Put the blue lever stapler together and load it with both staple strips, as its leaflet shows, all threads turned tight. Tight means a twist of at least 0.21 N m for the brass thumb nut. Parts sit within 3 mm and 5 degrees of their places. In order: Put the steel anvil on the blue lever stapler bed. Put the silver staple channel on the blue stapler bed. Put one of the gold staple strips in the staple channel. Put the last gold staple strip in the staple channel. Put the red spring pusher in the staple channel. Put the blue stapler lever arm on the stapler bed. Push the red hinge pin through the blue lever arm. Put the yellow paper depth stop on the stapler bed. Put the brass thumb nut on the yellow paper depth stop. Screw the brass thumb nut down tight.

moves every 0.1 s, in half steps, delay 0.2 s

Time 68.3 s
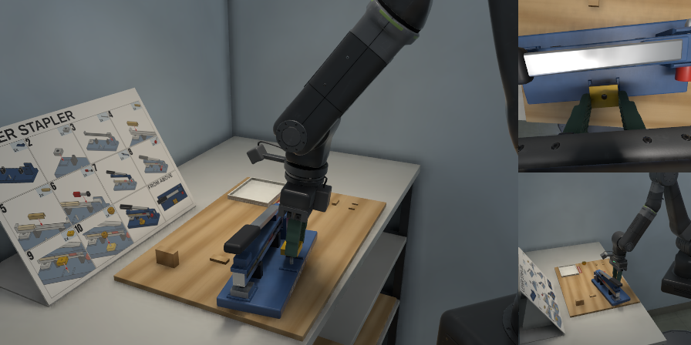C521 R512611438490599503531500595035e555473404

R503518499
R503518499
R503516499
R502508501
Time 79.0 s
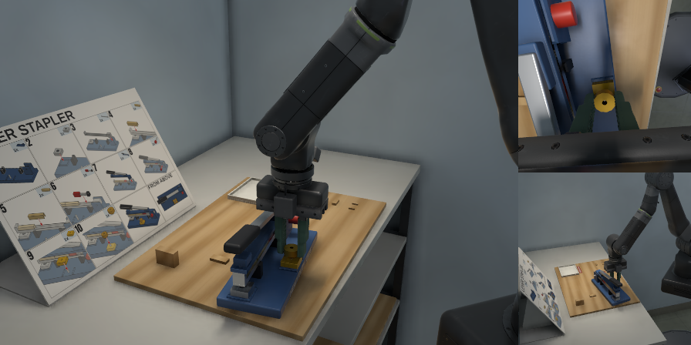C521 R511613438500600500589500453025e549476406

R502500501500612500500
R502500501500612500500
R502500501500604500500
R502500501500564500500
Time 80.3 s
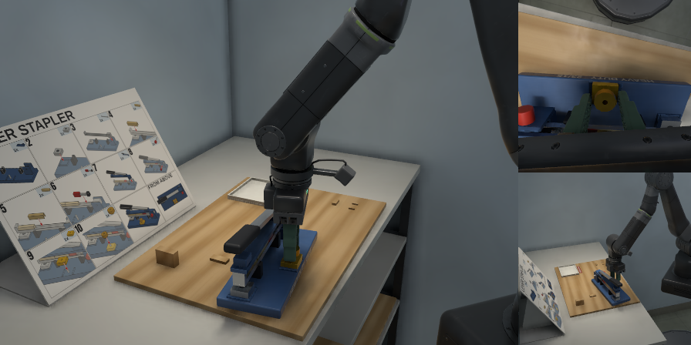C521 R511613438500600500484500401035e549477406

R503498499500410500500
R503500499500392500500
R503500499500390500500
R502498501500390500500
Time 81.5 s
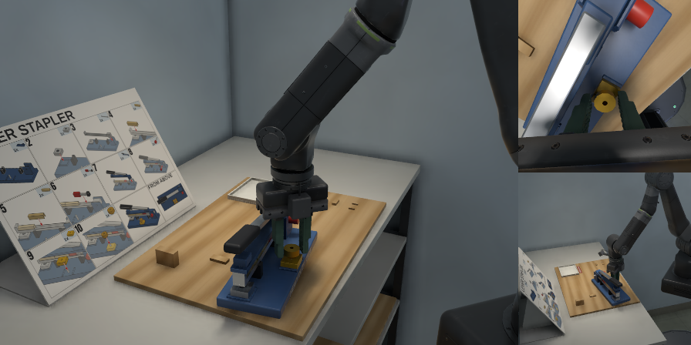C521 R511613438500600501592500540034e549476406

R503498499500390500500
R502500501500390500500
R502500501500390500500
R503498499500388500500
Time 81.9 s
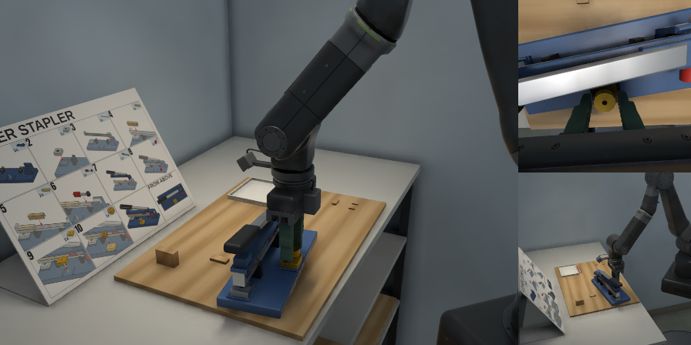C521 R511613438500600500531500595034e549476406

R503498499500388500500
R503498499500390500500
R502498501500390500500
R502498501500388500500
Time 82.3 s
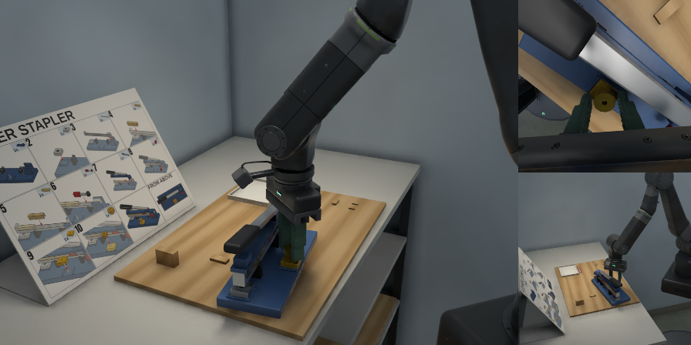C521 R511613438500600500449500586034e549476406

R503500499500388500500
R503500499500390500500
R503498499500390500500
R502498501500388500500
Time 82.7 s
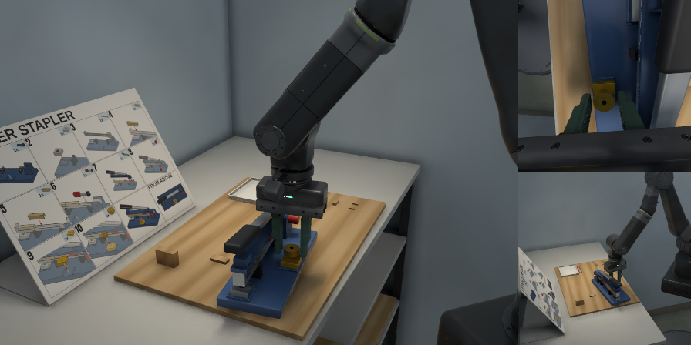C521 R511613438500600500402500519034e549477406

R502498501499396502500
R503500499499436502500
hold
hold
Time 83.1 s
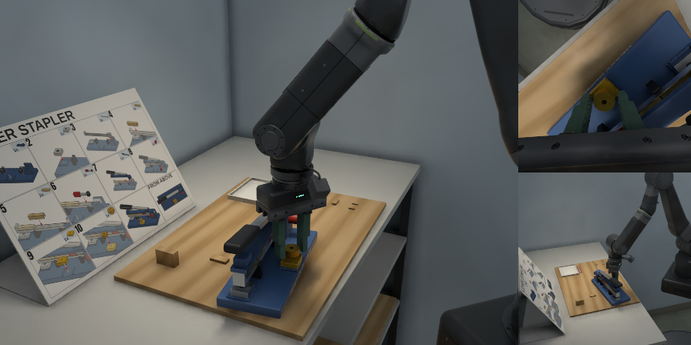C521 R511613438500600499417500445034e549477406

R502498501500500500500
hold
R502498501500500500481
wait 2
R503500499
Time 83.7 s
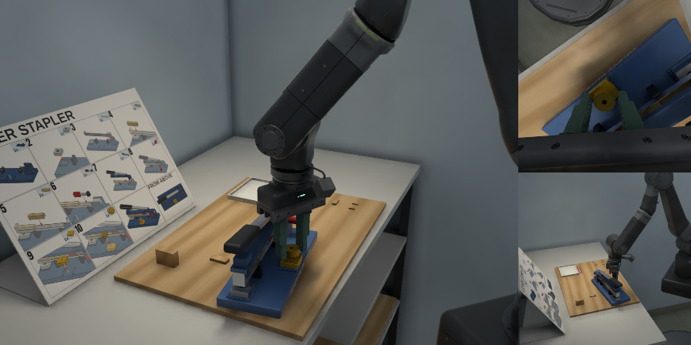C521 R511613438500600499419500442034e549477406

R503500499500508500500
R503500499500548500500
R503500499500590500500
R503500499500606500500
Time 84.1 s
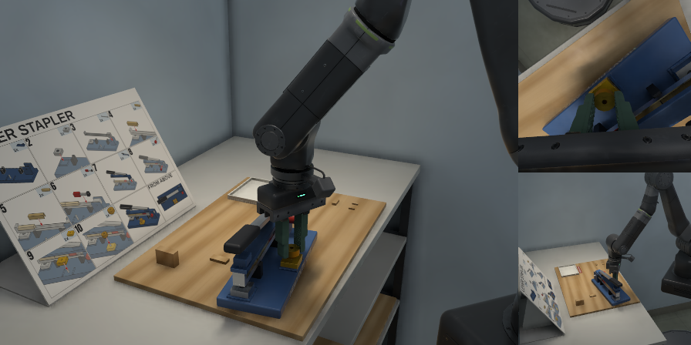C521 R511613438500600499418500443025e549477406

R503500499500610500500
R503500499500612500500
R501500498500612500500
R501500498500610500500
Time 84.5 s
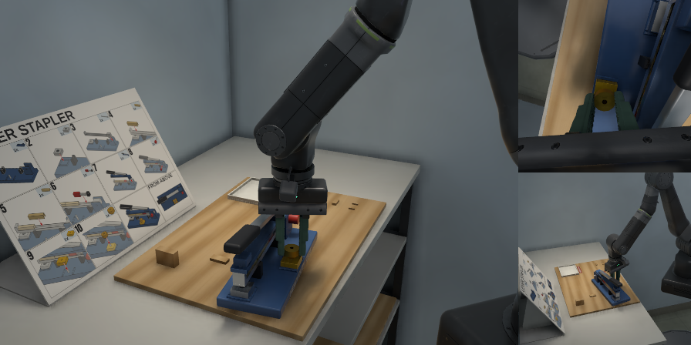C521 R511613438500600500401500515025e549476406

R501500498500610500500
R500500500500612500500
R500500500500612500500
R500500500500610500500
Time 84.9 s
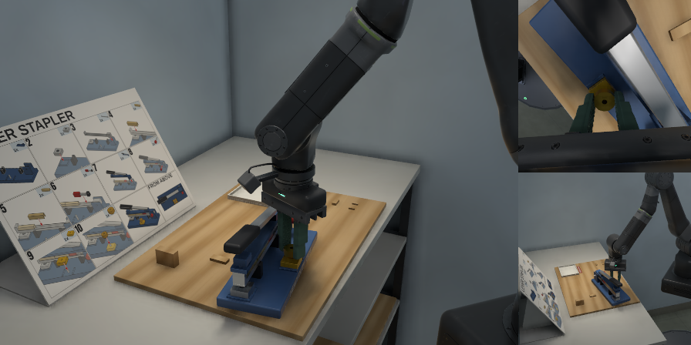C521 R511613438500600500445500584025e549476406

R500500500500610500500
R500500500500612500500
R500500500500612500500
R499500502500612500500
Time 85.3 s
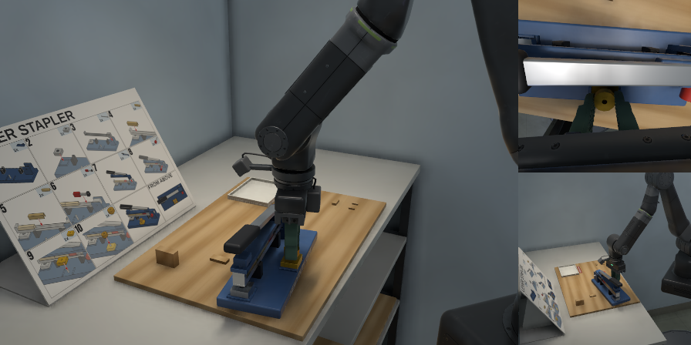C521 R511613438500600500526500596025e549476406

R499500502500610500500
R501500503500610500500
R501500503500612500500
R501500503500612500500
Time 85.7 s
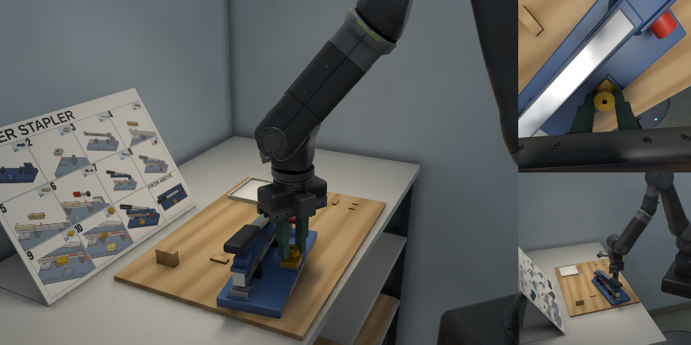C521 R511613438500600500590500544025e549477406

R501500503500610500500
R501500503500612500500
R502500501500612500500
R504500501500610500500
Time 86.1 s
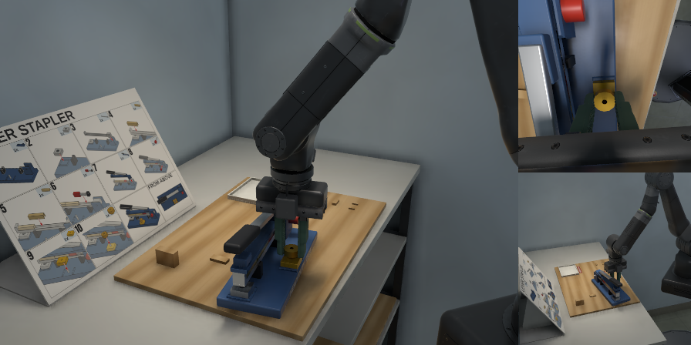C521 R511613438501600500593500462025e549477406

R504500501500610500500
R504500501500612500500
R504500501500604500500
R504500501500564500500
